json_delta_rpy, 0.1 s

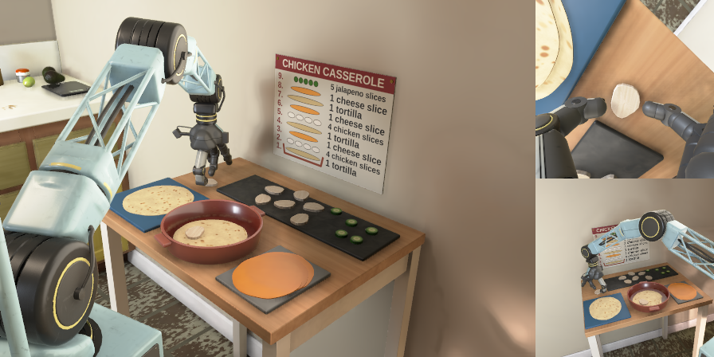R 877 302 877, -1 0 -100, 96 29 -1, 48, tips 0 -37 158, 30 125 157, 0 34 160, -30 125 157. Base. Camera -273 -534 1496, 80 44 -40, 49 -87 2

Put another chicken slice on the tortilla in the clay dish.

{"arm": {"position": {"x": 0.8, "y": -0.2, "z": -2.4}, "rotation": {"roll": 0.0, "pitch": 0.0, "yaw": -1.8}}}
